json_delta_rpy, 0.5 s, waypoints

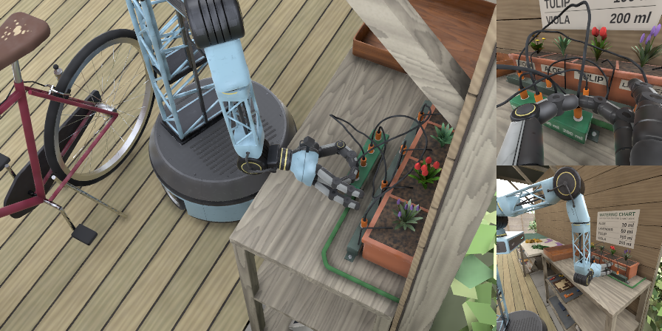R 755 -28 82, 72 69 -11, 69 -72 0, 0, tips 0 -13 159, 30 95 176, 0 7 162, -30 95 177. Camera 1364 -739 1506, -47 29 -83, 62 78 -8

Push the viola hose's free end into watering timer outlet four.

{"arm": {"position": {"x": 1.2, "y": -1.8, "z": -8.6}, "rotation": {"roll": -0.1, "pitch": 0.1, "yaw": -0.1}, "thumb": {"thumb_x": 0.0, "thumb_y": 20.0, "thumb_z": -14.0}, "index": {"index_x": 0.0, "index_y": -0.1, "index_z": 0.2}, "middle": {"middle_x": 0.0, "middle_y": -31.0, "middle_z": -25.0}, "ring": {"ring_x": 0.0, "ring_y": -0.2, "ring_z": 0.1}}}
